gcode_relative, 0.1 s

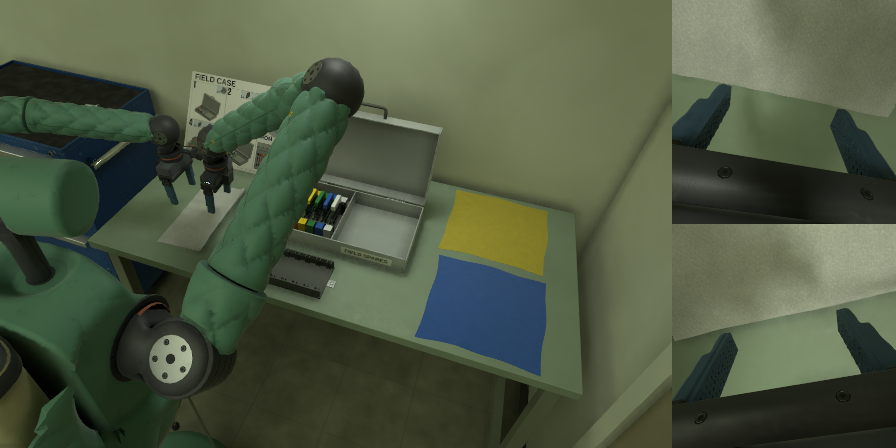R 649 58 933, 0 7 -100, 100 4 0, 90. L 643 180 933, 0 -7 -100, -100 -4 0, 91. Base. Camera -252 -603 1835, 70 22 -68, 33 -94 3

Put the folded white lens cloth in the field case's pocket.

T1 G91 G1 X1.0 Y0.7 Z-9.7
T2 G91 G1 X-0.3 Y-2.2 Z-9.6 A0.3 B0.0 C0.3 S90.6
